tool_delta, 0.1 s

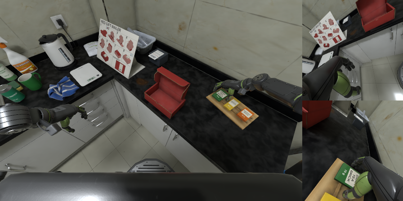R 459 591 460, 0 100 -1, -52 1 85, 78, tips 15 1 125, 24 93 125, 6 94 126, -10 40 66, -22 39 60. L -333 485 213, -4 100 -8, -33 -8 -94, 57, tips 15 -11 124, 24 -83 125, 6 -83 125, -10 -40 66, -21 -39 60. Base. Head 0 55. Camera 1415, 0 82 57, 100 0 0

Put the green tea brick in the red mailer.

R500500500500500500493t500504500i500493501m500494500r500500500l500500500 L500500500500500500501t500500500i500500500m500500500r500500500l500500500 B500500500
